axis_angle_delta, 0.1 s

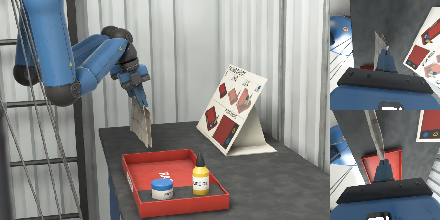R 376 62 205, 29 2 -96, 95 5 29, 2. L 363 266 206, 29 2 -96, 96 5 29, 2. Base. Camera 127 -1665 557, 18 96 -21, 98 -19 -3

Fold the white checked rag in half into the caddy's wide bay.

right position: -0.1 -0.2 0.1; rotation: 0.76 -0.64 0.05 0.2
left position: -0.1 -0.2 0.1; rotation: 0.80 -0.59 0.09 0.2; gripper: 0.2
base: 0.0 0.0 0.0
